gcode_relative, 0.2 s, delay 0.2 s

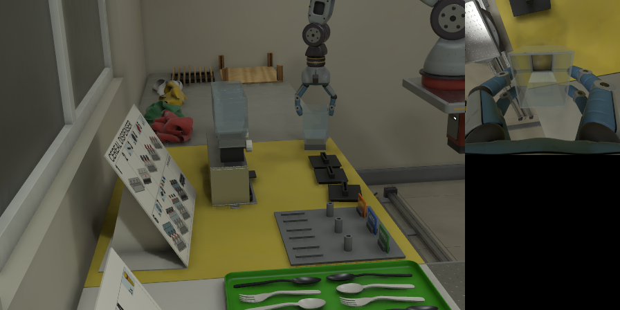R 585 -189 129, 1 -1 -100, 98 -18 1, 82, tips 18 -50 147, 18 48 146, -18 48 147, -18 -49 147. Base. Camera 976 1718 649, -5 -94 -33, -100 7 -4

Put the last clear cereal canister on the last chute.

G91 G1 X13.6 Y6.8 Z35.9 A0.0 B0.0 C0.2 S65.9
